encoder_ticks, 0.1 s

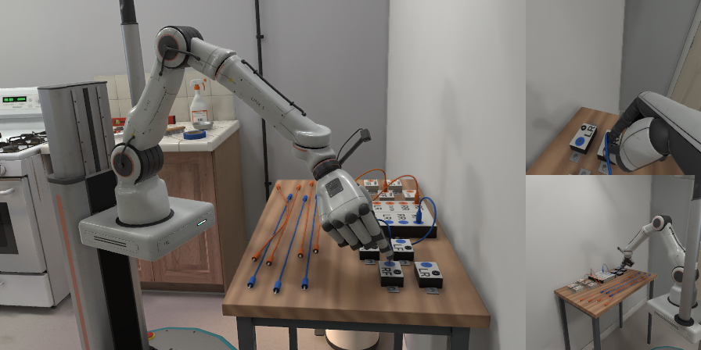R joints -5 25 104 -82 34 138, 784 -25 924, 52 18 -84, 35 -94 1, 0, tips 21 53 177, 23 81 179, 9 64 89, -15 61 80, -31 60 72. Torso joints 468. Base. Camera 1008 -889 1347, -49 83 -28, 87 50 -6
1990,2337,3232,1112,2436,3613,0,21,53,177,23,81,179,9,64,89,-15,61,80,-31,60,72,468,0,0,2048

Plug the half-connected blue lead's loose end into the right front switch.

1991,2343,3234,1098,2432,3630,0,22,63,174,24,72,176,9,64,89,-15,61,80,-30,59,73,468,0,0,2048
